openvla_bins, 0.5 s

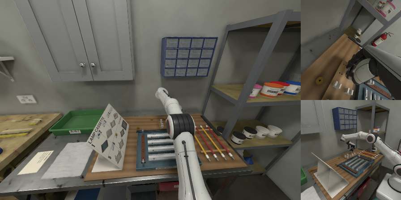R 220 162 947, 0 88 48, 100 -3 7, 10, tips 22 50 176, 33 81 178, 9 81 178, -14 57 88, -30 57 79. Base. Head -5 28. Camera 680, 0 -89 -47

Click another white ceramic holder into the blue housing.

143 137 39 129 125 127 0 128 128 128 128 128 128 128 128 128 128 129 124 127 129 125 128 128 128 128 128
